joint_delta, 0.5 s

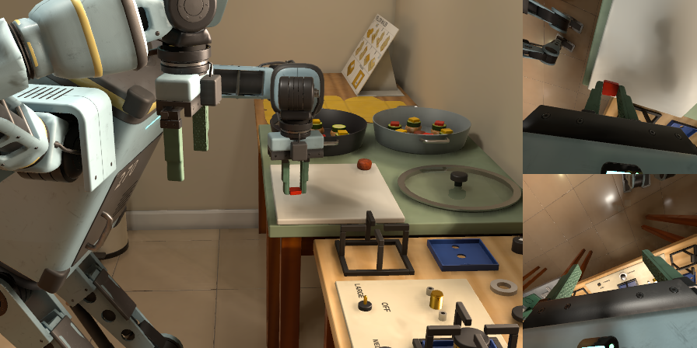R joints 28 118 33 116 -49 102 -140, 339 -366 310, 0 0 -100, 0 100 0, 110. L joints 109 36 -77 121 87 -100 13, 417 129 69, 0 0 -100, 94 35 0, 26. Torso joints 382. Base. Camera 606 -1213 629, -18 91 -36, 98 19 0

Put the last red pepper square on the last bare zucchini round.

R500499500501499500500500 L516670541518550483348498
